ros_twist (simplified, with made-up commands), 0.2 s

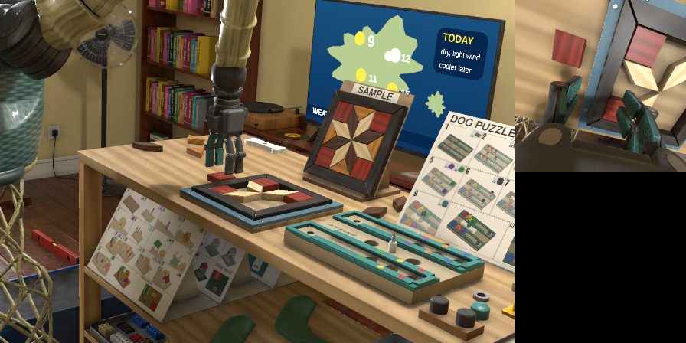R 537 -334 977, 0 -1 -100, -14 -99 1, 70. Base. Camera -740 -1576 1486, 72 64 -28, 67 -73 7

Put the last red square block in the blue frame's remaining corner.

twist: {linear: {x: 0.145, y: 0.153, z: -0.003}, angular: {x: 0.00, y: 0.00, z: 0.04}}
gripper: {position: 0.070}
cmd_vel: {linear: {x: 0.000, y: 0.000}, angular: {z: 0.00}}
